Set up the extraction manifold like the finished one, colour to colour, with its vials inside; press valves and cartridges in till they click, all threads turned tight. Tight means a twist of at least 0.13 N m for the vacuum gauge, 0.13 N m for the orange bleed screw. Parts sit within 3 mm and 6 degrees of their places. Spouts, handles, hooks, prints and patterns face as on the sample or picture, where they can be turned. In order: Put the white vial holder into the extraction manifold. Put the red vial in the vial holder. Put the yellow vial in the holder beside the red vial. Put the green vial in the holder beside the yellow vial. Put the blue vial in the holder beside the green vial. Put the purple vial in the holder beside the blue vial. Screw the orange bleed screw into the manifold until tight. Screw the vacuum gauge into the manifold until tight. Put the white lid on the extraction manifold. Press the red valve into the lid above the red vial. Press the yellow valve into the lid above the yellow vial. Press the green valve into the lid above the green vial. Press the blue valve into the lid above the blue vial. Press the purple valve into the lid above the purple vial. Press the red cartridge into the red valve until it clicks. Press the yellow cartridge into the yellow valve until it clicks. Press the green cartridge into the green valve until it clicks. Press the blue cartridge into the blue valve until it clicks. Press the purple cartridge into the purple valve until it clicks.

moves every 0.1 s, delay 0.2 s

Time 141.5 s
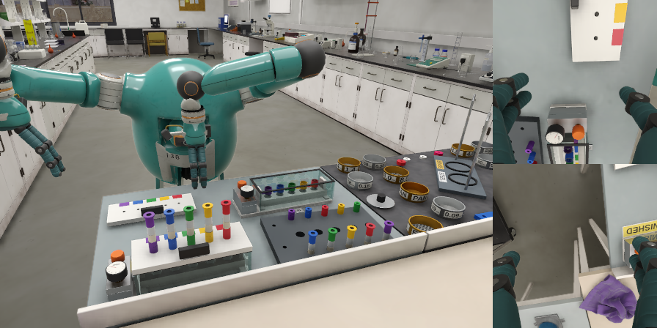C525 R384575398500600499599500515126t500425646i512574647m488574647e341541454 L463603452501600500477500597106t500562646i512439647m488440647e537530468

L455500501501497500500e457498489
L457508500501497501500
L461518500500497501500
L471530500500498501500
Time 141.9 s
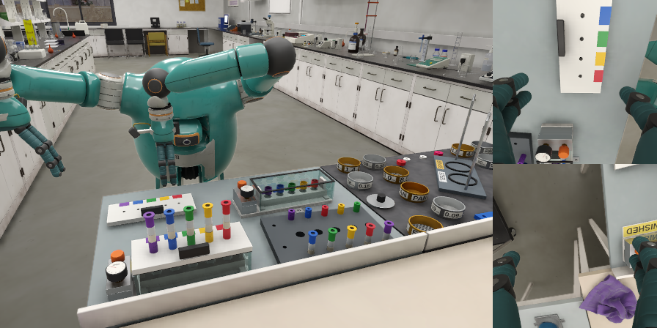C525 R384575398500600499599500515126t500425646i512574647m488574647e341541454 L441603452501600501472500596106t500562646i512439647m488440647e513529461

L482539500500498501500
L492539500
L498533500
L500523500
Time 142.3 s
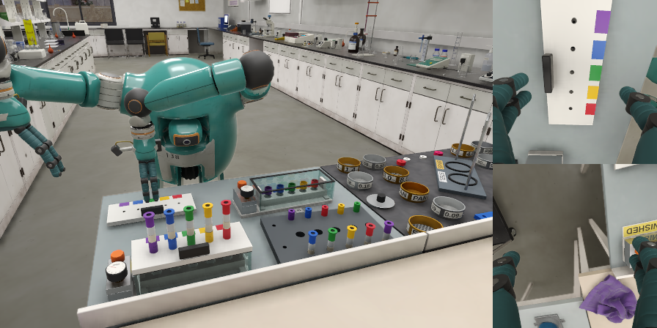C525 R384575398500600499599500515126t500425646i512574647m488574647e341541454 L432618452500600501469499595106t500562646i512439647m488440647e503538457

L500514500
L500507500
hold
hold
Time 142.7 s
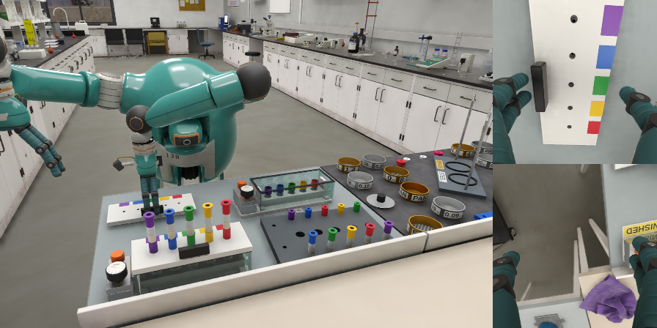C525 R384575398500600499599500515126t500425646i512574647m488574647e341541454 L432625452500600501469499595106t500562646i512439647m488440647e502542456

hold
L501501499e498496501
L502504497e500500500
L501509497500500499500e498504499
L501513499499500499500
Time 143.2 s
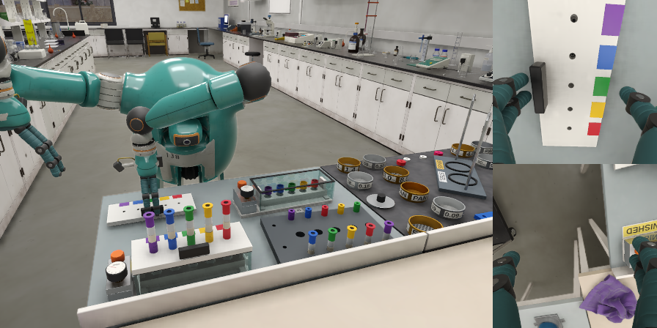C525 R384575398500600499599500515126t500425646i512574647m488574647e340541454 L432625452500600500469500595106t500562646i512439647m488440647e502541456

L500511500
L500508500
hold
hold
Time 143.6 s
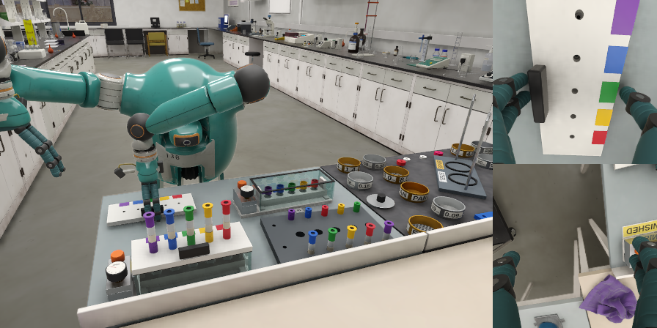C525 R384575398500600499599500515126t500425646i512574647m488574647e341541454 L433630452501600499469501595106t500562646i512439647m488440647e501543456

hold
Lt500493500i500505500m500504500
hold
Lt500495500i500505500m500504500
Li500505500m500504500
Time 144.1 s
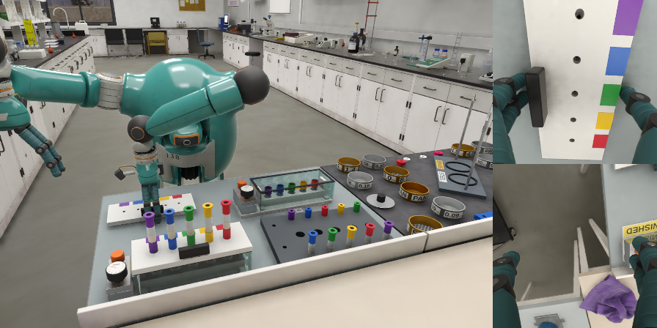C525 R384575398500600499599500515126t500425646i512574647m488574647e341541454 L433631451501600499469501595104t500561646i512440647m488440647e501544456

L500500500t500504500i500505500m500504500
Li500505500m500504500
Li500505500m500504500
Li500501500m500504500
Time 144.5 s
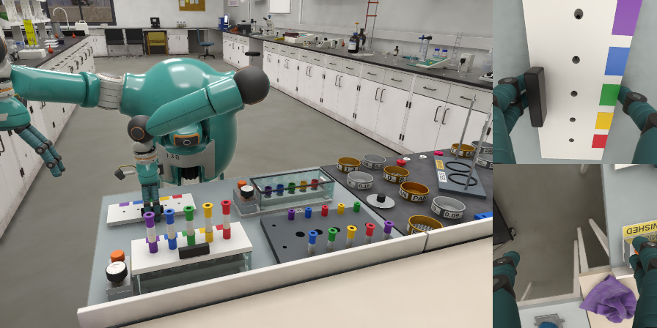C525 R384575398500600499599500515126t500425646i512574647m488574647e341541454 L433631451501600499469501595094t500557646i512447646m488446647e501544456

Li500499500m500504500
Lm500505500
Lt500491500i500505500m500503500
Lt500480500i500514500m500511500
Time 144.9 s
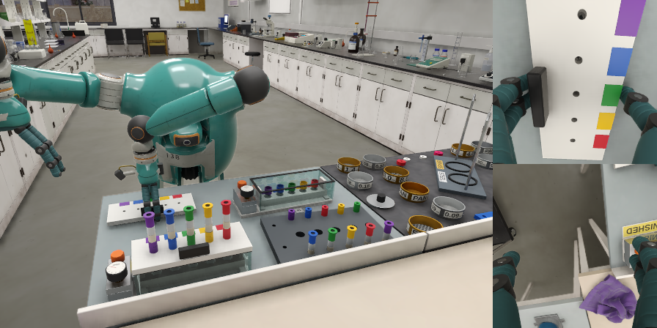C525 R384575398500600499599500515126t500425646i512574647m488574647e341541454 L433631451501600499469501595094t500561646i512448646m488450647e501544456

Lt500470499i500522499m500519499
Lt500469498i500523498m500524498
L500499500t500468497i500525498m500526497
L500497500
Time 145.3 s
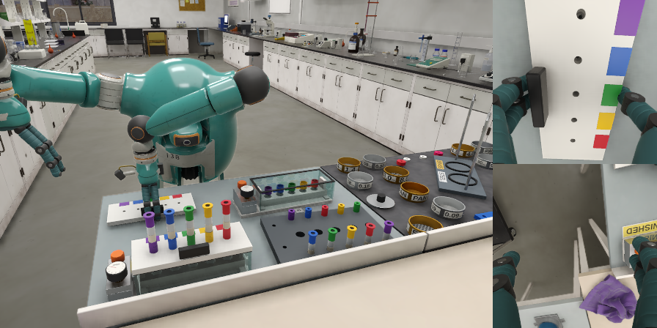C525 R384575398500600499599500515126t500425646i512574647m488574647e341541454 L433631452501600499469501595088t500556646i512451646m488451647e501544456

L500493500
L500487500i500526498
L501480500
L503471501
L509465501
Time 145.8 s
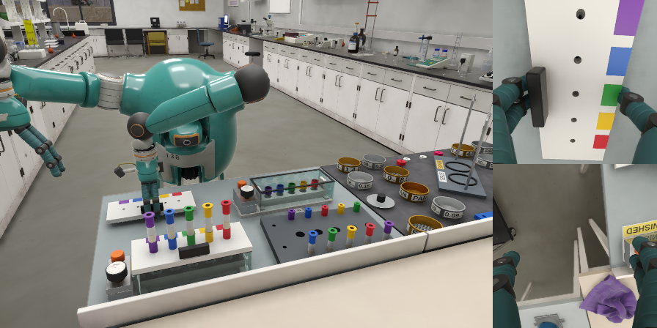C525 R384575398500600499599500515126t500425646i512574647m488574647e341541454 L433628452501600499469501595088t500555645i512451646m488451647e502543456

L518465503
L527470504
L535478505500500499500e533484510
L539487506e537486512
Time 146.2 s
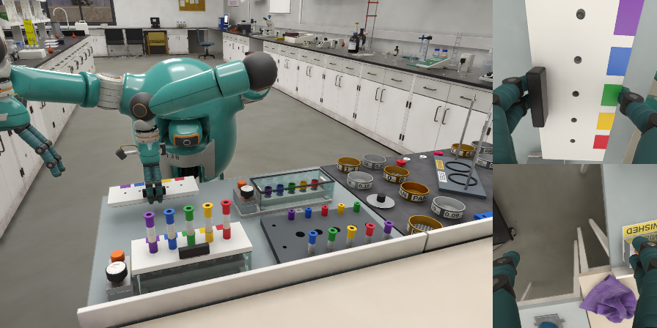C525 R384575398500600499599500515126t500425646i512574647m488574647e340541454 L437615452501600499469501595088t500556645i512451646m488451647e508535458

L541494507e539491513
L542497507
L542498506
L543499506
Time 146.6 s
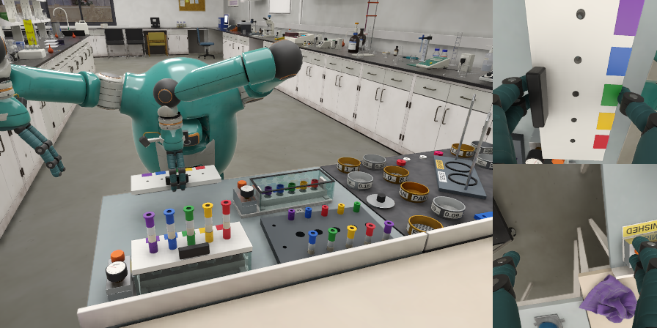C525 R384575398500600499599500515126t500425646i512574647m488574647e340541454 L455608455501600499469501595088t500556645i512451646m488451647e528529465

L543498507
L542498507e538500524
L542498507e536500527
L542498506e536500530
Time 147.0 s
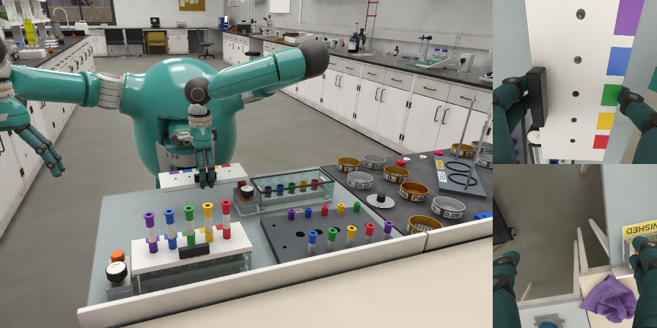C525 R384575398500600499599500515126t500425646i512574647m488574647e340541454 L472607458501600500469501595088t500556645i512451646m488451647e542530471

L542498506e536502533
L542498507e533504535
L543498507e531505537
L543497507e528505539
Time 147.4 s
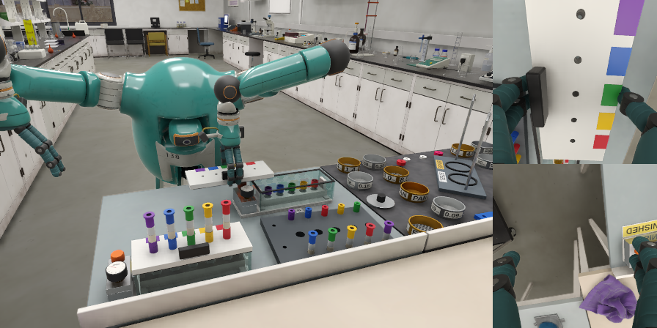C525 R384575398500600499599500515126t500425646i512574647m488574647e340541455 L490607461500600500469500595088t500556645i512451646m488451647e558531484

L542498506e525505540
L543499507500500499500
L543498507
L542499507
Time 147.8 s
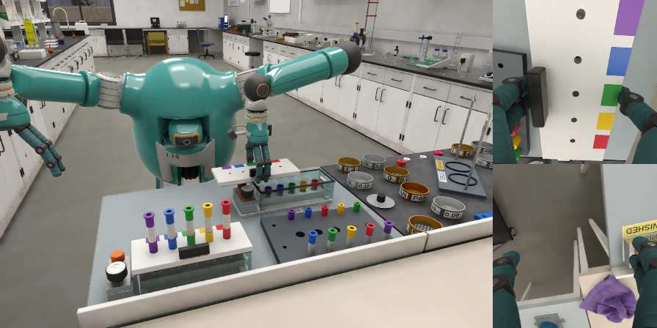C525 R384575398500600499599500515126t500425646i512574647m488574647e340541454 L508606464500600500469500595088t500556645i512451646m488451647e571533502

L541500507
L535503506
L524506503
L513506501
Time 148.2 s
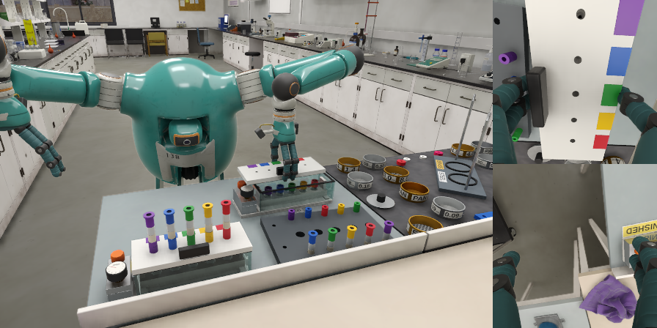C525 R384575398500600499599500515126t500425646i512574647m488574647e340541454 L527606467501600500469500595088t500556645i512451646m488451647e579537520

L505502501
hold
hold
hold
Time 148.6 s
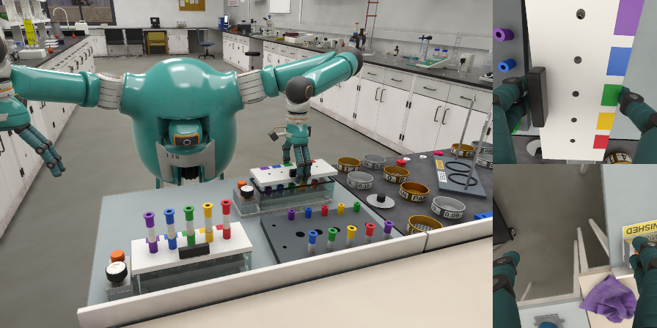C525 R384575398500600499599500515126t500425646i512574647m488574647e340541454 L534608468501600500469500595088t500556645i512451646m488451647e580539526

L499502499500500501500
L498505499
L498506499500500501500
L499505499
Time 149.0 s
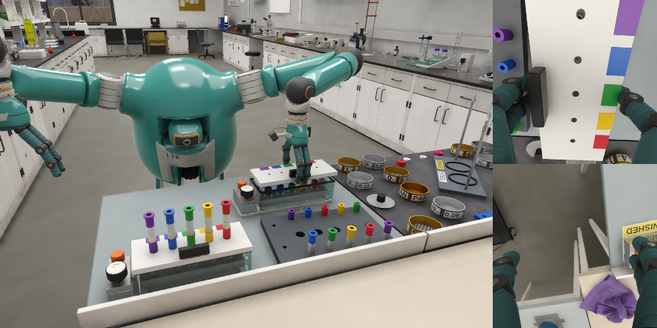C525 R384575398500600499599500515126t500425646i512574647m488574647e340541454 L534610468500600500469500595088t500556645i512451646m488451647e580539525

L500505500
L500505501
L500505501
L500504500
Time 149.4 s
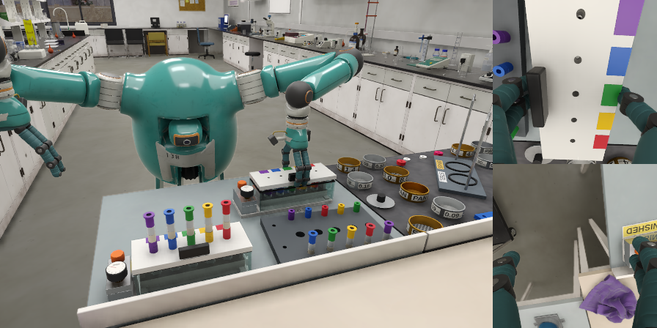C525 R384575398500600499599500515126t500425646i512574647m488574647e341541454 L533612468500600500469500595088t500556645i512451646m488451647e580539525

hold
L500500500
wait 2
L500500500t500484501i500513500m500513500
Lt500501500i500500501m500500501
Lt500501500i500499500m500499500
L500499500t500502500i500498500m500498500
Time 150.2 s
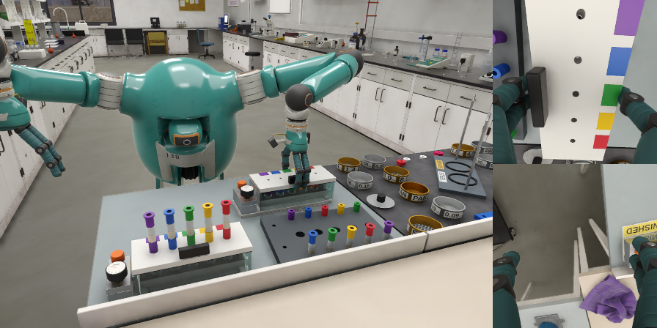C525 R384575398500600499599500515126t500425646i512574647m488574647e341541454 L533613468500600500469500595089t500556645i512450646m488451647e580540524

L500495500t500503500i500497500m500497500
L500489500t500505500i500493500m500493500
L500480500t500502500
L500475500t500499500
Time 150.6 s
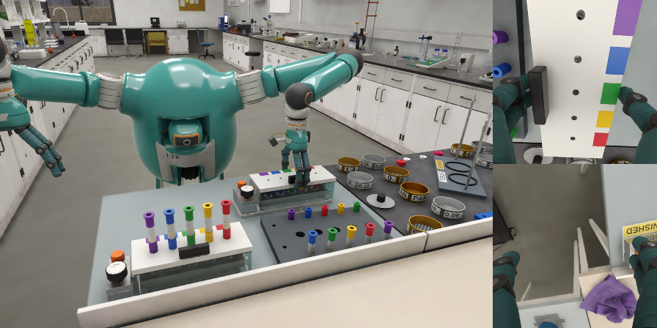C525 R384575398500600499599500515126t500425646i512574647m488574647e340541454 L533612468500600500469500595096t500560645i512447647m488447647e580539525

L500483500
hold
Lt500499500
hold
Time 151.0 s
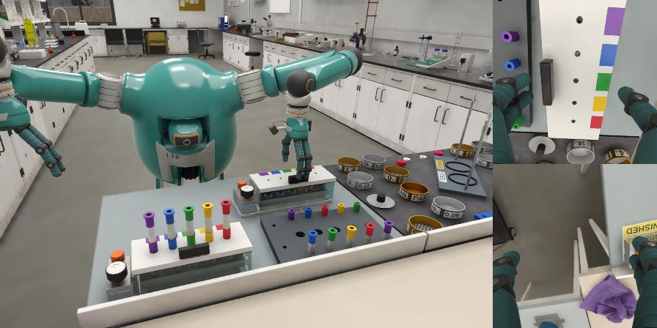C525 R384575398500600499599500515126t500425646i512574647m488574647e340541454 L533604468500600500469500595101t500560645i512442647m488442647e580538526

L500500500t500494500i500504500m500503500
L501498499t500488500i500512500m500511500
L502496498t500489500i500512500m500511500
L505495493t500492500i500512500m500511500
L509494489t500496500i500512500m500511500
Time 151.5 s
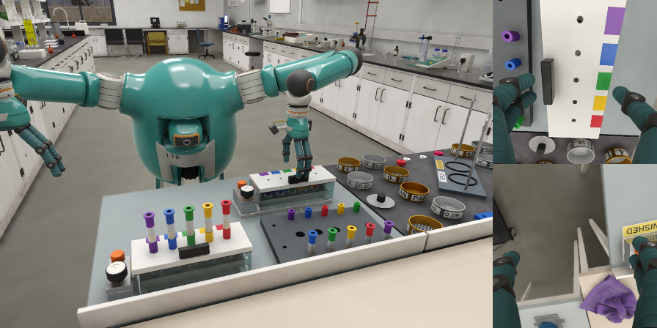C525 R384575398500600499599500515126t500425646i512574647m488574647e340541454 L534604468500600500469500595086t500551645i512449647m488448647e580538526

L513494484500499500500t500496500i500512500m500512500
L516494480t500494500i500512500m500512500
L519495476499499499500t500492500i500512500m500512500
L520496475t500490500i500512500m500512500e497496490
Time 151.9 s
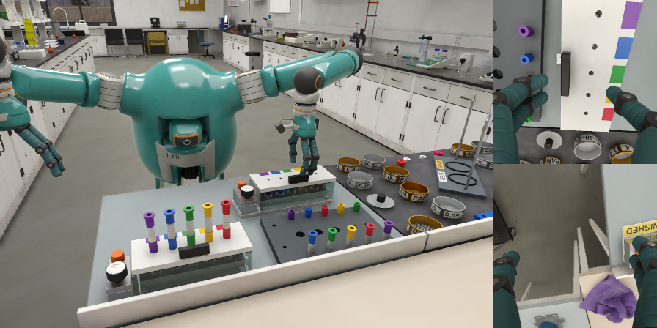C525 R384575398500600499599500515126t500425646i512574647m488574647e340541454 L538601462500600500468500595065t500545645i512463647m488462647e580538525

L520499474498499499500t500488500i500512500m500512500
L520503474t500488500i500505500m500511500
L518513478499499499500t500488500i500506500m500506500
L516521481499499499500t500494500i500502500m500501500
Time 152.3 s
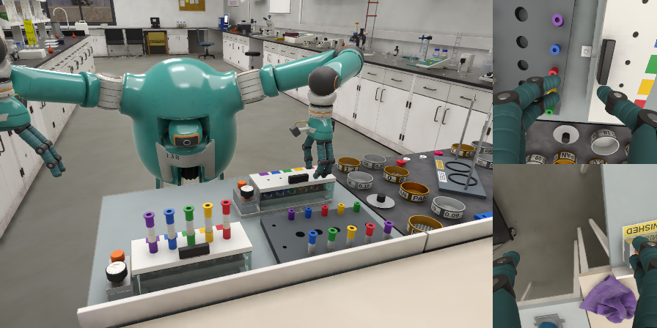C525 R384575398500600499599500515126t500425646i512574647m488574647e341541454 L547600451501600498467502594039t500533646i512477647m488476647e579537520

L510525487t500494498i500508498m500507498
L506526492t500497500i500502500m500502500
L503523496t500495499i500504499m500504499
L501518499499500500500t500486495i500510496m500510496
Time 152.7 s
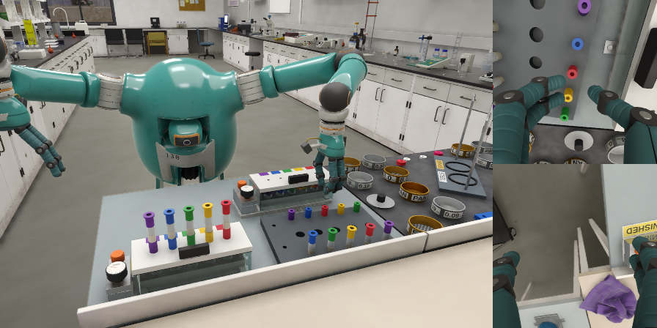C525 R384575398500600499599500515126t500425646i512574647m488574647e341541454 L553609444501600498466503594023t500523645i512483646m488482646e578539515

L500512500t500499500i500499500m500500499
L500507500t500502502i500495502m500496502
L500504500
Li500497501m500496501
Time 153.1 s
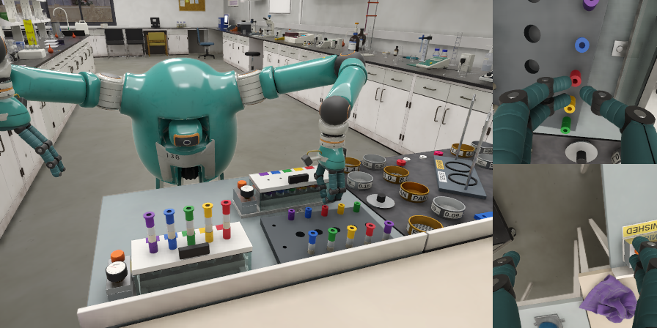C525 R384575398500600499599500515126t500425646i512574647m488574647e341541454 L553616443502600497466503594016t500518644i512485646m488485645e578541513

hold
hold
L499502500
L499506500
L499511501
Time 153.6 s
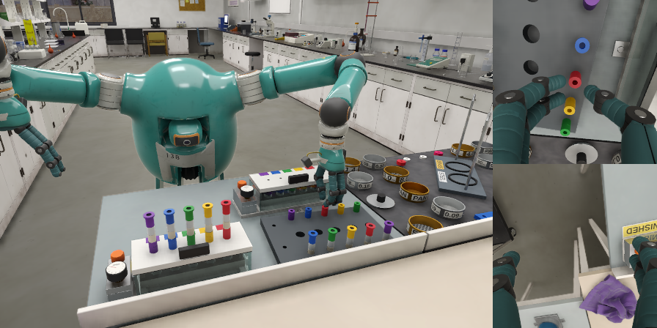C525 R384575398500600499599500515126t500425646i512574647m488574647e341541454 L553617443502600497466504594021t500519645i512482647m488481646e578541513

L499513501
L499512500
L500508500
hold
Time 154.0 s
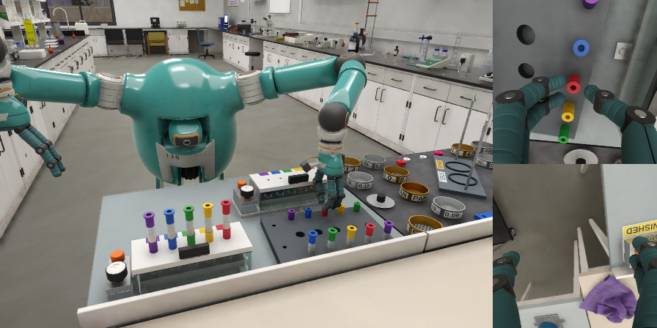C525 R384575398500600499599500515126t500425646i512574647m488574647e341541454 L553621444502600497466504594021t500519645i512482647m488481646e578542512

L500501500
hold
L500500500
Lt500496500i500504500m500504500
Lt500495500i500505500
Lt500495500i500505500m500504500
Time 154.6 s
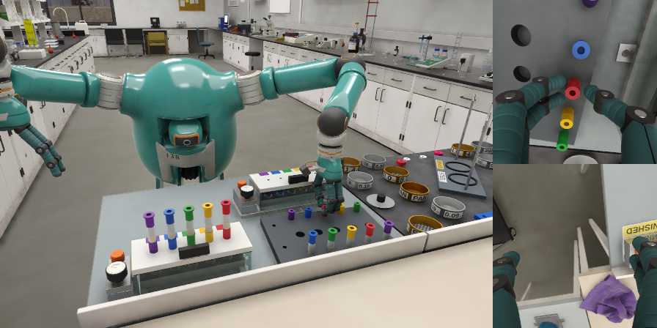C525 R384575398500600499599500515126t500425646i512574647m488574647e341541454 L553623444502600497466504594021t500519645i512482647m488481646e578542512

Lt500495500i500505500m500504500
Lt500495500i500505500m500504500
Lt500497500i500505500m500505500
Lt500498499i500502499m500501499
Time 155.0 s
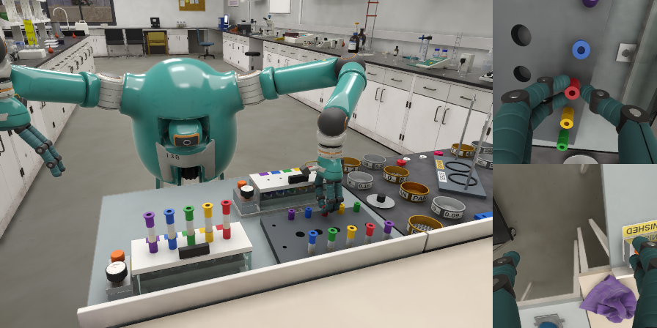C525 R384575398500600499599500515126t500425646i512574647m488574647e341541454 L553623444502600497466504594010t500514646i512487647m488486646e578542512

L500499500t500494497i500504498m500504498
L500497500t500490495i500507496m500506497
L500491500t500489495i500508496m500508497
L500485501
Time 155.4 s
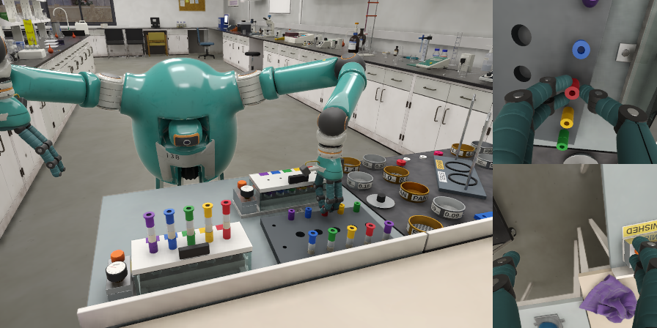C525 R384575398500600499599500515126t500425646i512574647m488574647e341541454 L553623444502600497466504594007t500512645i512489647m488487646e578542512

L500477503i500507497
L500472507500499500500
L500467519
L499466532
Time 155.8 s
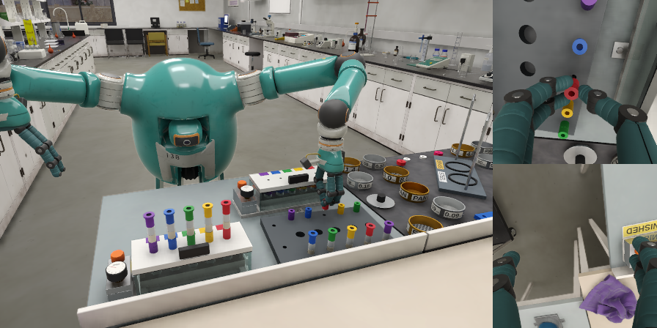C525 R384575398500600499599500515126t500425646i512574647m488574647e341541454 L553617444501600497466504594005t500511645i512490646m488488646e578541514

L499472543500499499500
L499480549
L499489547
L500496542
